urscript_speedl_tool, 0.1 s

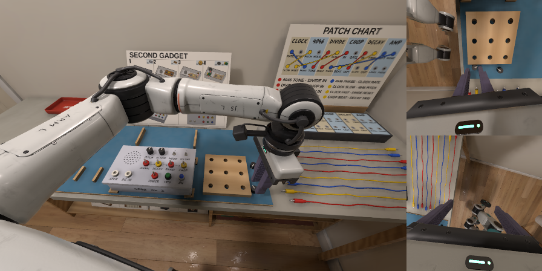R 437 204 22, 0 100 0, 3 0 -100, 128. L 155 405 216, 0 100 0, -7 0 100, 26. Base. Camera 458, 0 70 71, 100 0 0

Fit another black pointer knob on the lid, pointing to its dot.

speedl(in_tool([0.000, 0.000, 0.000, 0.00, 0.00, 0.00]), a=5) # right
rq_move(0) # right
speedl(in_tool([-0.011, 0.008, 0.032, 0.00, 0.00, 0.00]), a=5) # left
rq_move(204) # left
set_base([0.000, 0.000, 0.00])
